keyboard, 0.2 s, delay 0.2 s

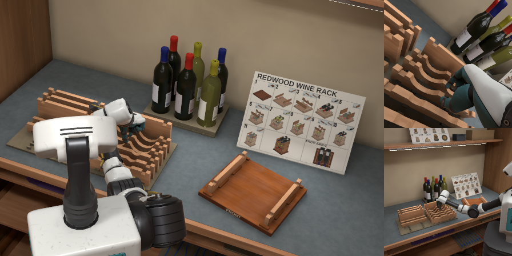R -114 1166 1442, 2 100 5, 33 -5 94, 11, tips 15 28 124, 15 65 126, 6 44 74, -10 40 66, -21 39 59. Base. Camera 1262, 6 61 79, 100 -10 0

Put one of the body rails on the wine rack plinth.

> f11
